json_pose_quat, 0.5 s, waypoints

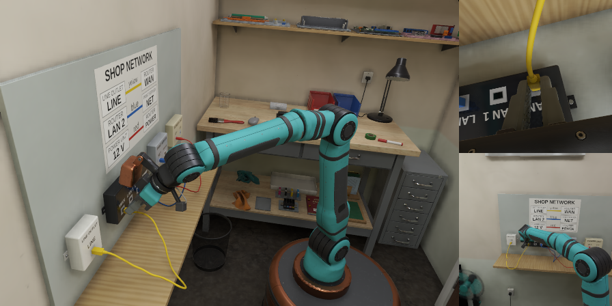R 749 437 147, 68 0 -74, 0 100 1, 13. Camera 412 1151 713, 9 -89 -44, -99 -13 7
{"arm": {"position": [0.749, 0.437, 0.147], "rotation": [0.363, 0.004, 0.932, 0.004], "gripper": 0.013}}

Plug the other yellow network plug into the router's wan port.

{"arm": {"position": [0.757, 0.437, 0.146], "rotation": [0.369, 0.005, 0.929, 0.006], "gripper": 0.000}}
